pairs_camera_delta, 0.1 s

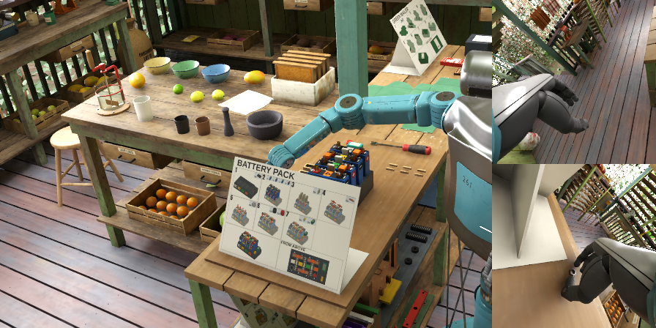R 37 170 1990, 12 85 51, -99 15 -2, 14, tips 17 27 107, 17 67 108, 7 44 74. L 504 232 1134, 12 85 51, 92 -29 26, 43, tips 15 -18 125, 21 -76 126, 5 -76 126. Base. Camera 2036, -12 -85 -51

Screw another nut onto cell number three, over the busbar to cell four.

R: position x=+0 y=+0 z=+0 rotation rx=+0.0 ry=+0.0 rz=-0.1 grip=-7 thumb thumb_x=+0 thumb_y=+5 thumb_z=+0 index index_x=+0 index_y=-5 index_z=+0 middle middle_x=+0 middle_y=+0 middle_z=+0 | L: position x=+0 y=+0 z=+0 grip=-1 thumb thumb_x=+0 thumb_y=+0 thumb_z=+0 index index_x=+0 index_y=+0 index_z=+0 | base forward=+0 left=+0 turn_left=+0.0
